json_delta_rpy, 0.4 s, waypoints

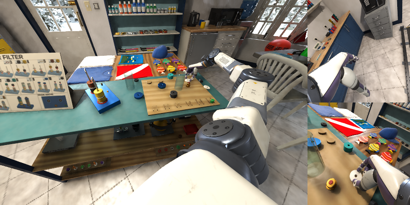R 439 -730 28, 5 32 -95, 99 -14 0, 16, tips 15 24 124, 16 67 125, 7 43 69, -10 40 61, -21 40 56. L 100 731 204, 0 0 -100, 12 -99 0, 96, tips 15 12 123, 21 -106 124, 4 -106 125, -13 -107 122, -28 -104 102. Base. Head -43 44. Camera 110 -55 445, 53 -49 -69, -68 -73 0

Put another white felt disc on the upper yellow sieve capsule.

{"right": {"position": {"x": 0.0, "y": 0.0, "z": 30.0}, "rotation": {"roll": 0.6, "pitch": 0.1, "yaw": 0.0}, "grip": 0.01, "thumb": {"thumb_x": 0.0, "thumb_y": 8.0, "thumb_z": -1.9}, "index": {"index_x": 0.4, "index_y": -8.1, "index_z": -2.0}, "middle": {"middle_x": 0.0, "middle_y": 0.0, "middle_z": -4.9}, "ring": {"ring_x": 0.1, "ring_y": 1.0, "ring_z": -4.4}, "little": {"little_x": 0.0, "little_y": 0.4, "little_z": -3.4}}, "left": {"position": {"x": -0.2, "y": -0.4, "z": 0.5}}, "base": {"forward": -0.1, "left": -0.2, "turn_left": 0.0}, "head": {"pan": 0.5, "tilt": -0.2}}
